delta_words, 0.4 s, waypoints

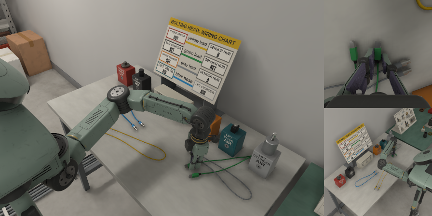R 135 782 629, -4 100 3, -27 -4 96, 16. Base. Camera 801, 0 62 78, 100 -1 0

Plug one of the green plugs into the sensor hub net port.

R down 1 away 3 tipnear 2 close 1 B500500500
